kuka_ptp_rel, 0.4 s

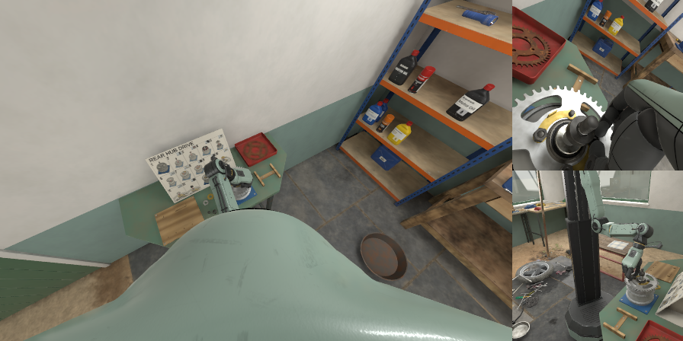R joints -19 8 94 -33 -100 84, 547 49 141, -2 8 -100, 30 -95 -9, 0, tips 22 42 129, 24 68 131, 8 52 83, -13 48 74. Torso joints 827. Base. Head -3 58. Camera 98 -4 992, 53 -3 -85, -5 -100 0

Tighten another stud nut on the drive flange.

PTP_REL {A1 -0.08, A2 4.22, A3 -5.67, A4 0.85, A5 -7.44, A6 14.65}
SET_thumb({thumb_x 0.5, thumb_y 1.0, thumb_z -0.4})
SET_middle({middle_x 0.1, middle_y 0.2, middle_z -4.5})
SET_ring({ring_x 0.0, ring_y 1.1, ring_z -3.3})
